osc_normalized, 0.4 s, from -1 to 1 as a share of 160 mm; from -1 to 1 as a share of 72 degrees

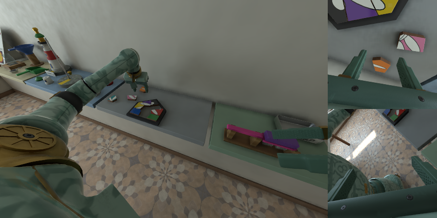R 434 -54 229, -19 80 -57, 92 -6 -39, 110. L 561 513 53, 27 15 -95, -49 87 -1, 61. Camera 196 52 436, 57 46 -68, 62 -78 0

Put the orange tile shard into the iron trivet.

[0.000, 0.000, 0.000, 0.000, 0.000, 0.000, -1.00, 0.261, 0.190, -0.049, 0.019, -0.034, 0.054, -0.10]
